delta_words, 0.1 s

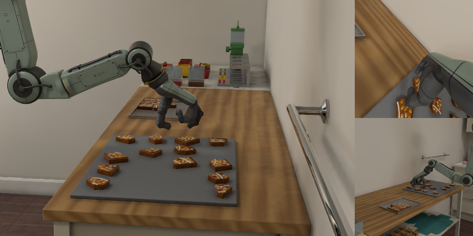R 13 471 1597, 0 100 1, 98 0 22, 31, tips 22 22 130, 22 90 131, 8 52 89, -14 48 79. Base. Camera 513, 0 26 96, 100 -1 0

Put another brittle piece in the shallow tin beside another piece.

R right 8 near 63 ccw 6 open 1t500500500i499501501m500500500r500500500 B500500500
